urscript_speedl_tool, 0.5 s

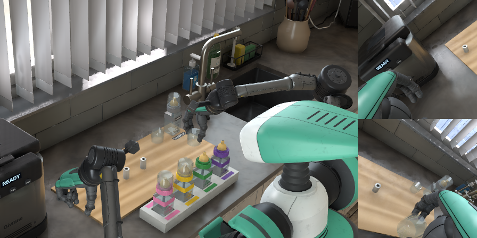R 116 964 1533, -1 100 2, -55 -2 83, 36, tips 15 21 124, 24 72 125, 6 72 124, -10 41 57, -22 41 52. L -174 908 1092, 1 100 0, 77 -1 -64, 34, tips 15 -22 124, 23 -71 125, 6 -71 125, -10 -40 66, -22 -39 59. Base. Camera 1131, 4 51 86, 100 -7 0

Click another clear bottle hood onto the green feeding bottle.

speedl(in_tool([0.033, -0.133, -0.051, 0.00, 0.01, -0.48]), a=5) # right
rq_move(199) # right
set_thumb([0.000, 0.000, 0.000]) # right
set_index([0.000, 0.000, 0.000]) # right
set_middle([0.000, 0.000, 0.000]) # right
set_ring([0.000, 0.002, -0.002]) # right
set_little([0.000, 0.000, 0.000]) # right
speedl(in_tool([0.000, 0.000, 0.000, 0.00, 0.00, 0.00]), a=5) # left
rq_move(165) # left
set_thumb([0.000, 0.000, 0.000]) # left
set_index([0.000, 0.000, 0.000]) # left
set_middle([0.000, 0.000, 0.000]) # left
set_ring([0.000, 0.000, 0.000]) # left
set_little([0.000, 0.000, 0.000]) # left
set_base([0.000, 0.000, 0.000])
